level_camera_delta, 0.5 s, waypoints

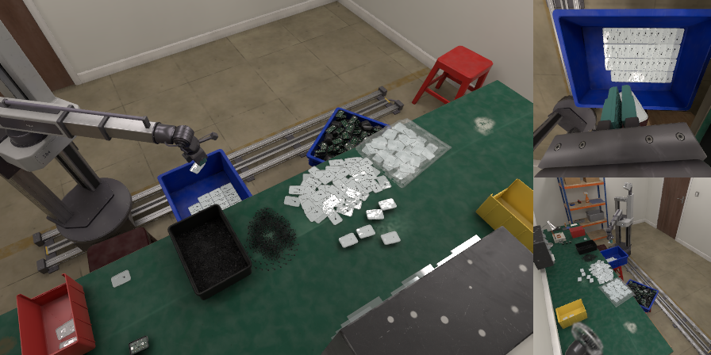R -304 1081 854, 16 98 14, 65 0 -76, 5. Base. Camera 1917, -2 82 58, 100 3 0

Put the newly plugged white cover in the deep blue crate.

R500528501500500500496 B500500500
